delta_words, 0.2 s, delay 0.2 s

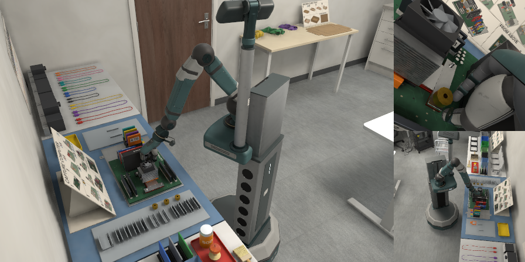R -240 1013 1191, 0 100 0, -94 0 -34, 6, tips 15 32 124, 15 62 126, 6 44 74. Base. Camera 1064, 0 57 82, 100 1 0

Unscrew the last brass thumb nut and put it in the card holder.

R right 16 near 22 ccw 3 close 1t500500500i500500500m500500500 B500500500
